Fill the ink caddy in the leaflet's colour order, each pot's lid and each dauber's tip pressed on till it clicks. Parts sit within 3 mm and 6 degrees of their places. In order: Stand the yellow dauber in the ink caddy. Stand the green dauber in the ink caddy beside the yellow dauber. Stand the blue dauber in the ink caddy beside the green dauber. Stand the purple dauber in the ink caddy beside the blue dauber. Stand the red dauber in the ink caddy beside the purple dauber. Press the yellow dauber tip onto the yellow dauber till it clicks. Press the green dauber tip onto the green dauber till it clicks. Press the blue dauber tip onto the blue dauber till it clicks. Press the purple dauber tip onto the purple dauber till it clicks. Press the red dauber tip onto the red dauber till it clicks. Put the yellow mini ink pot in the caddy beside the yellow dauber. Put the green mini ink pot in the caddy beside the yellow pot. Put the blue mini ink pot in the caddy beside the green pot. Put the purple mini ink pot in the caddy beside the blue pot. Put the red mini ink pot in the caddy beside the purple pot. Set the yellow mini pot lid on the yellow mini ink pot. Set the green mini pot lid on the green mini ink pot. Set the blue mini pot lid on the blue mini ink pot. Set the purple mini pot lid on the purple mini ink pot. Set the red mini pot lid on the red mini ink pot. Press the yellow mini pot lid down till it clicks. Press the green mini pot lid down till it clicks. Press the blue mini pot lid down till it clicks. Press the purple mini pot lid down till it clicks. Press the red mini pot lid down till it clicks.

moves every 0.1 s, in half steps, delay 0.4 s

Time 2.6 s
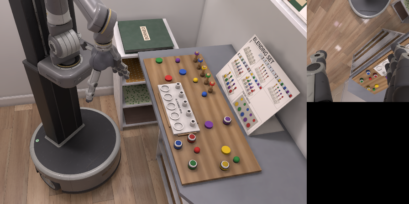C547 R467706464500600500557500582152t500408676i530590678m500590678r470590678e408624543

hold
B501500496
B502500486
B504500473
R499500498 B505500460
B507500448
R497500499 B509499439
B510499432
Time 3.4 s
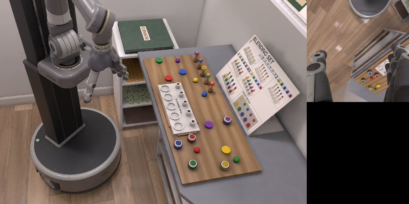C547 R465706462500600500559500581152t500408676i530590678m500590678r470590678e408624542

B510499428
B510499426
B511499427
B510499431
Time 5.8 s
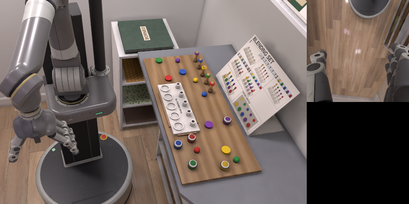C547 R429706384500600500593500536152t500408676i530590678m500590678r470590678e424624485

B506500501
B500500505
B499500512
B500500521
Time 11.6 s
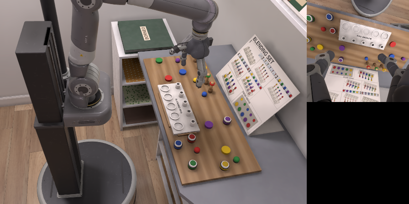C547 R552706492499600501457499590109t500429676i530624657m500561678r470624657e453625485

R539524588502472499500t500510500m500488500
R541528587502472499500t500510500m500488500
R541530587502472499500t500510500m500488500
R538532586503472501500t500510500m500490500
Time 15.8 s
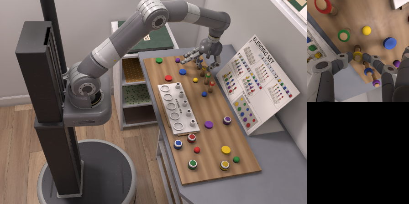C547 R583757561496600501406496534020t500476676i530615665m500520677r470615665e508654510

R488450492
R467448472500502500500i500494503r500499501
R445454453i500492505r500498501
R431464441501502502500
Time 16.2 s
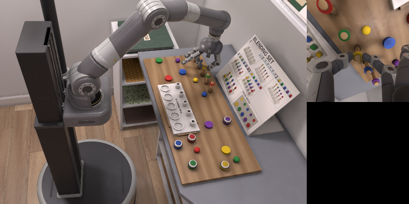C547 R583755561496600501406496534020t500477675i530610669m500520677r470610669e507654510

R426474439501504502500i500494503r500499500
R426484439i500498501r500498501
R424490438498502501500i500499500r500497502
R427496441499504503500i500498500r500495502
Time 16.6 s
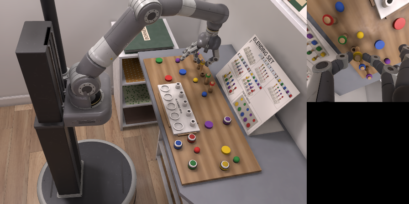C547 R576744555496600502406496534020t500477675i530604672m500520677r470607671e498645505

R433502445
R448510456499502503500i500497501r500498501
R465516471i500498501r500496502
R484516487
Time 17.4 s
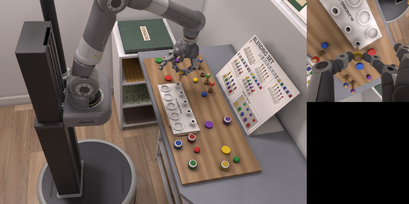C547 R548742532496600502408496538020t500477675i530596676m500520677r470600674e471629492

hold
R501502502
R501506502
R501510502
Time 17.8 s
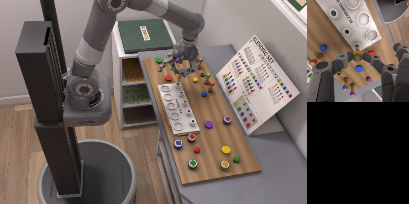C547 R547743531495600502408495538020t500477675i530595676m500520677r470596676e471629492

R500512500
R499512498
R499510498
R500510500
R500510500
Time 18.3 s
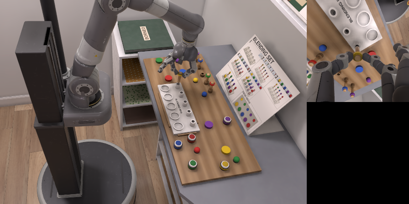C547 R548745532495600502408495538020t500477675i530595676m500520677r470595676e472629492

R500510500
R500510500
R500512500
R500512500
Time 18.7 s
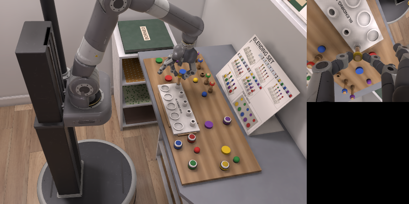C547 R548748532495600502408495538020t500477675i530595676m500520677r470595676e473630492

R498510501
R498510501
R500510500
R502510499
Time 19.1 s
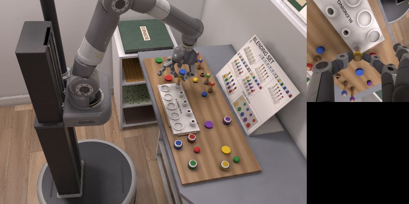C547 R548750532495600502408495538020t500477675i530595676m500520677r470595676e475630493

R500510500
R500510500
R500508500
hold
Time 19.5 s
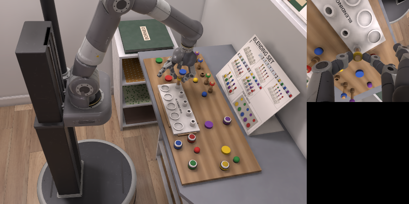C547 R548752532495600502408495538020t500477675i530595676m500520677r470595676e476630493

hold
Rt500505498m500491497
R499500498t500499500m500499500
Rt500498500m500501500
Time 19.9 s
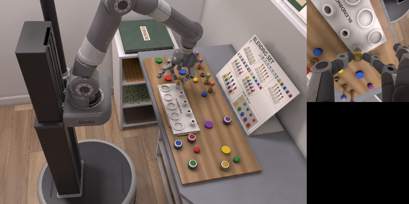C547 R548754532495600502408495538020t500477675i530595676m500520677r470595676e477631493

R500502500t500497500m500503500
Rt500497500m500504500
R500498500t500495500i500509496m500506500r500508496
R500484500i500519490r500517490
R502470499i500523486r500521487
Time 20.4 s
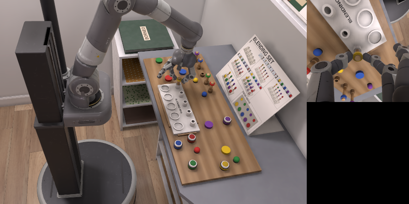C547 R547754532495600502408495538023t500475675i530595676m500522678r470595676e477631493

R510456504i500519487r500519487
R525448509r500514490
R550456517i500508494r500509493e520508513
R572470525
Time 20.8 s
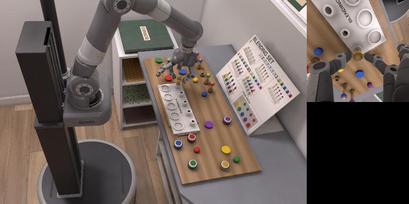C547 R548752532495600502408495538033t500471675i530607671m500528678r470606671e476631493

R583486531i500503497r500502498
R585496531r500501499
R585502531i500502498
R585508531i500504496r500503497
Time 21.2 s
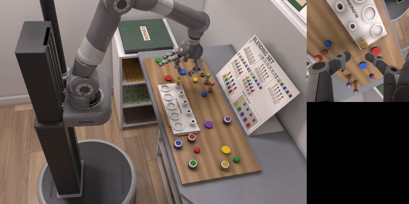C547 R555742534496600502408495538035t500470675i530623659m500528678r470623658e476631494

R576514528
R563518522
R540520514
R518520508501500497500
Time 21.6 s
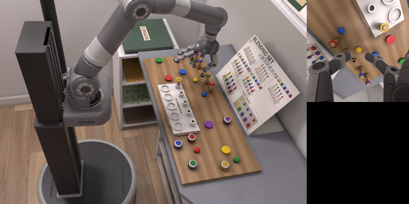C547 R574741542495600502408494538035t500470675i530622660m500528678r470623659e492639499

R505510502
hold
hold
hold
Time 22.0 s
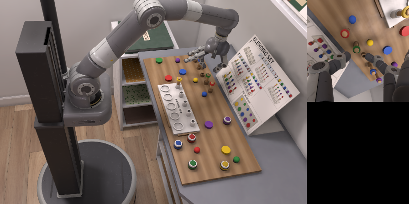C547 R586745546495600501408495538035t500470675i530622660m500528678r470623659e504649503

R500530500
R500558500
R500554500
R500530500
R500512500
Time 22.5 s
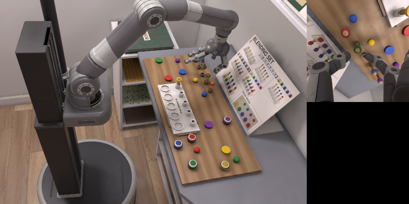C547 R587746546496600502408495538035t500470675i530622660m500528678r470623659e504649503

R500504500
hold
hold
R500502500t500503500i500503497m500496500r500502498
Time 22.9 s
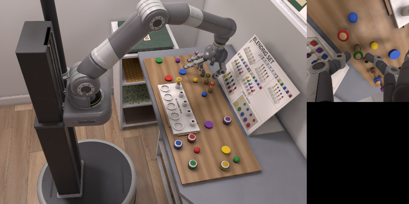C547 R587756546496600502408495538035t500470675i530622660m500528678r470623659e507652504

R500506500t500504500
Rm500496500
Rt500504500m500496500
Rt500504500m500496500
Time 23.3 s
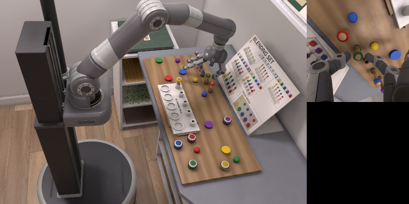C547 R586756546496600502408495538035t500470675i530622660m500528678r470623659e507652504

Rm500496500
Rt500504500m500495500
Rt500501500i500503497m500496499
Rt500505498i500500499m500490496r500499500
Rt500509496i500496503m500484493r500496504
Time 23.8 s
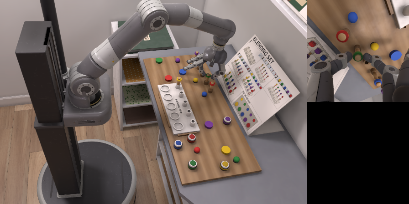C547 R586757546496600502408495538025t500475675i530621660m500523678r470622660e507652504

Rt500510496i500494505m500484493r500493506
R500498500t500511496i500494504m500484494r500493505
R500490500i500496503r500493505
R499478498i500496503r500493505
R497462497i500494504r500493505
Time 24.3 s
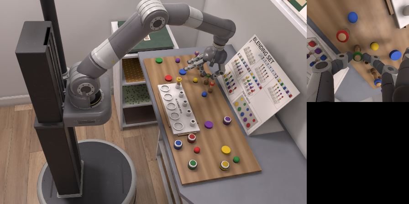C547 R587757546496600502408495538021t500476675i530617664m500520677r470618663e507652504

R490450491i500497502
R467446472r500498501
R442454452i500499500r500501499
R431464441
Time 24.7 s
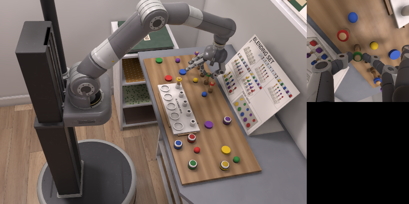C547 R586755546496600502408495538020t500476675i530611668m500520677r470610668e507651503

R426476439
R426484439i500495502
R426490439i500494503
R427496441i500494503
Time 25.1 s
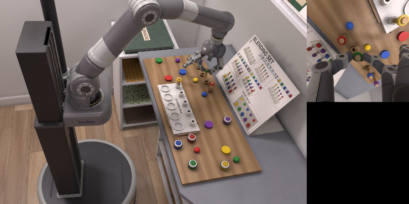C547 R580744540496600502408496538020t500476675i530607671m500520677r470604673e498643499

R433502445i500494503
R448510456
R465516471i500495502
R483516485
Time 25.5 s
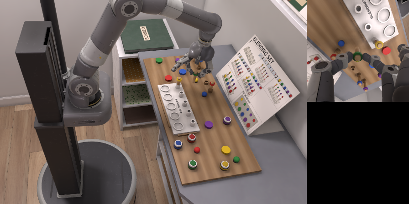C547 R563740527497600502408496538020t500476675i530602673m500520677r470603673e481632492

R494510496
R500506500
hold
hold
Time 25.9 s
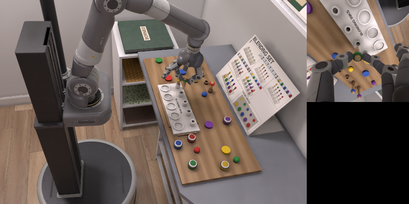C547 R552742517496600502408496538020t500476675i530596676m500520677r470603673e470628489

hold
hold
R501504502
R499510503
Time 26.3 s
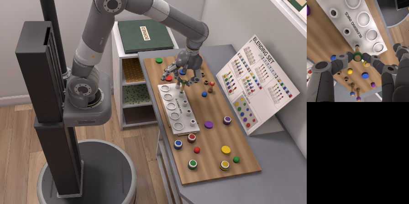C547 R551744516496600502408495538020t500476675i530594676m500520677r470603673e471628489

R498512501
R500510500
R500508500
R500510500
R500510500
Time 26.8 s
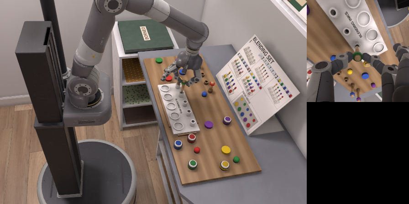C547 R551745517496600502408495538020t500476675i530594676m500520677r470603673e471628489

R500510500
R500510500
R500512500
R500512500
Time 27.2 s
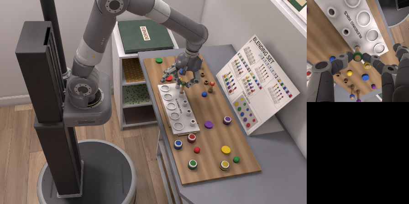C547 R551747517496600502408495538020t500476675i530594676m500520677r470603673e472629489

R500510500
R500510500
R500510500
R500510500
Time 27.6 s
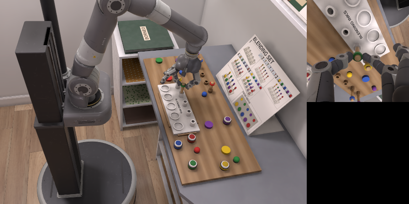C547 R551749517496600502408495538020t500476675i530594676m500520677r470603673e474629489

R499510498
R499512498
R500510500
hold
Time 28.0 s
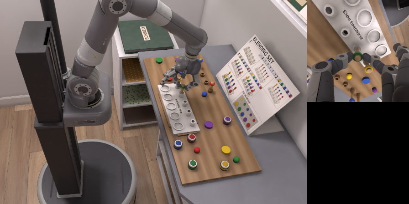C547 R551752517496600502408495538020t500476675i530594676m500520677r470603673e475630489

R500500500
hold
hold
hold
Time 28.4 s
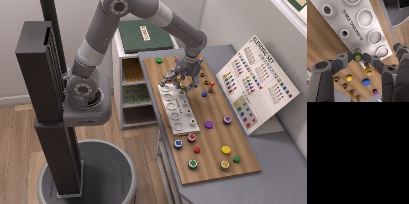C547 R551754517496600502408495538020t500477675i530594676m500520677r470603673e476630489

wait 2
R500500500t500509497m500487496
R500498500t500504499m500495499r500502499
Rt500499500m500501500r500501500
Rt500498500m500501500
Rt500497500m500502499
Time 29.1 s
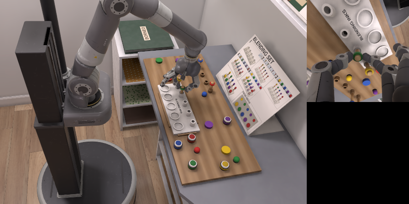C547 R551754517496600502408495538020t500477675i530594676m500520677r470603673e476630489

R500498500t500496500m500503499r500499501
R500486500t500496500i500504498m500504500r500501499
R501472504i500510495r500507496
R507460517i500519489m500503501r500513491
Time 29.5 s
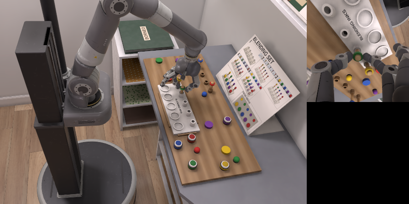C547 R551754517496600502408495538024t500475675i530594676m500523678r470603673e476630489

R516458535t500498501i500520488r500513491
R529466557i500519487m500502500r500511492
R537476576r500510492
R540484585i500508494m500501500r500508493
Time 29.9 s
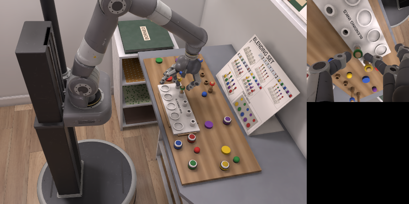C547 R551749517496600502408495538031t500471675i530600674m500526677r470606671e474629489

R540490585
R540494585i500503498
R542496584r500504497
R542498584
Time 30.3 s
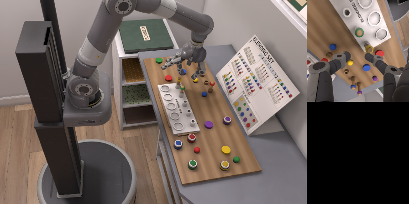C547 R558742531495600502408495538035t500469676i530621660m500528678r470620661e478631492

R540500585r500503497
R540502583i500502498r500501499
R540506583
R536510574
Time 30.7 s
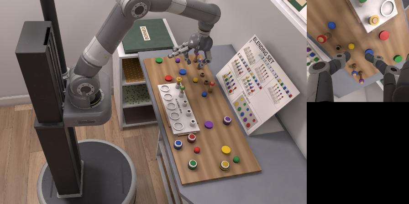C547 R567741550495600501408495538035t500469676i530623658m500528678r470623659e490638499

R531516561
R520518539
R510518520
R502510506
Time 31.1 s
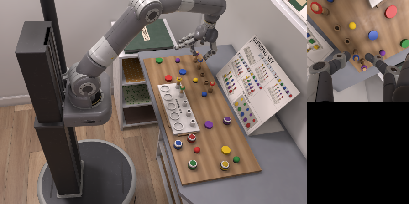C547 R576742569495600501408495538035t500469676i530623659m500528678r470625657e501648509

hold
hold
R500500500
R500506500
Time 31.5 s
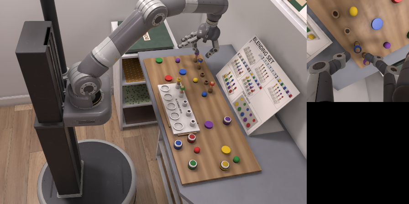C547 R580746576495600501408495538035t500469676i530623659m500528678r470625657e506655516

R500530500
R502554499
R502552499
R500532500
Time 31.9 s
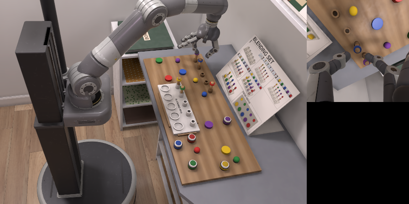C547 R579746576496600502408495538035t500469676i530623659m500528678r470625657e506655516

R498512501
hold
hold
hold
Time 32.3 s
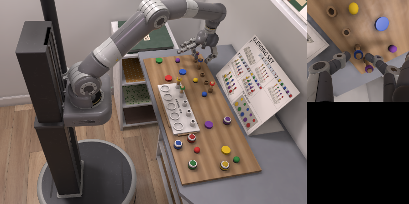C547 R580756576495600502408495538035t500469676i530623659m500528678r470625657e508658516

R499502498t500505500i500502498m500496500
R499506498
Rt500506500m500496500
Rt500505500m500496500
Rt500505500m500496500
